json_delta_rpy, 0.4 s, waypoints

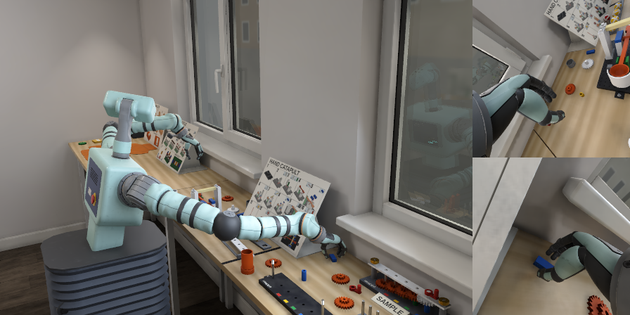R 694 -478 21, 23 16 -96, 92 -37 15, 30, tips 12 18 105, 18 61 106, 3 61 105. L 502 352 218, 0 0 -100, -86 50 0, 28, tips 13 -19 104, 17 -60 105, 4 -60 105. Base. Camera -274 -1656 816, 43 86 -27, 89 -46 -3

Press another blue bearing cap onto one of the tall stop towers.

{"right": {"position": {"x": -0.1, "y": 1.1, "z": -7.2}, "rotation": {"roll": 0.1, "pitch": 9.2, "yaw": 0.1}, "thumb": {"thumb_x": -0.1, "thumb_y": 0.1, "thumb_z": 0.0}}, "left": {"thumb": {"thumb_x": 0.6, "thumb_y": 0.2, "thumb_z": -0.1}, "index": {"index_x": 0.0, "index_y": -0.1, "index_z": 0.0}, "middle": {"middle_x": 0.0, "middle_y": -0.1, "middle_z": 0.0}}, "base": {"forward": 0.0, "left": -0.1, "turn_left": 0.0}}
